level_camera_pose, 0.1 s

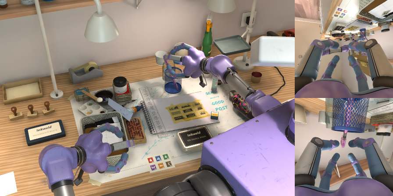R 96 1027 1455, -70 31 65, -66 -61 -43, 46, tips 0 -33 179, 33 0 179, 0 33 179, -33 0 179. L -100 955 870, 60 48 64, -76 57 30, 48, tips 0 34 179, 34 0 179, 0 -34 179, -34 0 179. Camera 1946, -1 65 76, 100 1 0
R524757614430531565434439457046t500500500i500500500m500500500r500500500 L475739468560548564424557530048t500500500i500500500m500500500r500500500

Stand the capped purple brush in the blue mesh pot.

R528753610430530565434439457047 L475739468560548564423557530048t500499500
